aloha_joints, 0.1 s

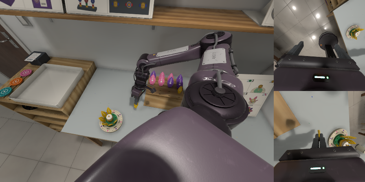R joints 82 77 -109 108 -60 10 -77, 361 -305 102, -10 33 -94, -26 90 35, 3. L joints -19 137 34 112 -76 42 141, 428 278 422, 0 0 -100, 0 -100 0, 110. Torso joints 815. Base. Head -45 53. Camera 106 -53 717, 42 -42 -81, -71 -71 0
[-0.336, 2.397, 0.600, 1.960, -1.321, 0.741, 2.452, 1.00, 1.425, 1.343, -1.896, 1.883, -1.056, 0.172, -1.345, 0.03, 0.815, 0.000, 0.000, 0.000, -0.786, 0.934]

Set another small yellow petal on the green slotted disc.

[-0.333, 2.398, 0.600, 1.959, -1.324, 0.745, 2.450, 1.00, 1.422, 1.189, -1.879, 1.877, -1.017, 0.131, -1.154, 0.00, 0.813, 0.000, 0.000, 0.000, -0.785, 0.934]
